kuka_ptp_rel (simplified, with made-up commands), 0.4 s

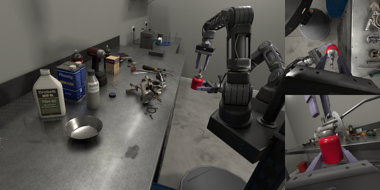R joints 34 53 15 125 86 62 -4, 462 3 906, 38 93 3, 93 -38 0, 70. L joints -52 27 -24 94 -7 71 151, 460 1 1043, 0 0 -100, 88 48 0, 40. Torso joints 545. Camera -344 930 1426, 75 -46 -47, -48 -87 8

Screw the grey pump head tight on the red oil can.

R: GRIP(60.1)
L: PTP_REL {A1 -1.98, A2 2.34, A3 -3.56, A4 3.93, A5 2.41, A6 -6.17, A7 7.58}
